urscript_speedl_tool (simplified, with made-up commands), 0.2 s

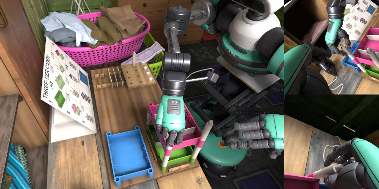R 109 498 313, -1 100 0, -5 0 -100, 12, tips 14 33 123, 25 60 125, 4 58 124, -10 43 55, -22 42 50. L 268 392 232, -24 97 8, 92 25 -31, 96, tips 15 12 123, 21 -106 124, 4 -106 125, -12 -107 122, -28 -104 102. Base. Camera 752, 3 72 70, 100 -4 0

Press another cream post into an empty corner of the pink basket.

right: speedl(in_tool([-0.006, 0.001, -0.019, 0.00, 0.00, 0.00]), a=5)
right: rq_move(217)
right: set_thumb([-0.003, -0.016, 0.002])
right: set_index([0.003, 0.005, -0.001])
right: set_middle([-0.003, 0.013, -0.003])
right: set_ring([0.000, 0.000, 0.000])
right: set_little([0.000, 0.000, 0.000])
left: speedl(in_tool([0.000, 0.000, 0.000, 0.00, 0.00, 0.00]), a=5)
left: rq_move(0)
left: set_thumb([0.000, 0.000, 0.000])
left: set_index([0.000, 0.000, 0.000])
left: set_middle([0.000, 0.000, 0.000])
left: set_ring([0.000, 0.000, 0.000])
left: set_little([0.000, 0.000, 0.000])
set_base([0.000, 0.000, 0.00])
